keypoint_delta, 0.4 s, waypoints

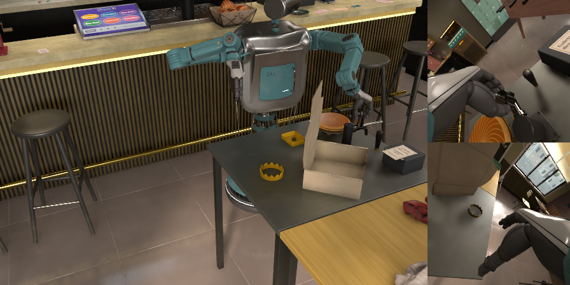R 84 727 1682, 0 100 0, 6 0 -100, 96, tips 15 -12 123, 21 106 124, 4 106 125. L 637 854 1671, -1 100 -1, -92 -1 -38, 34, tips 15 -22 125, 24 -70 125, 6 -70 125. Base. Camera 997, -2 50 86, 100 3 0

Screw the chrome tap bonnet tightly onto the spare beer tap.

R500500500 L500500500519500508481500492t502478493i499512497m500512496 B500500500
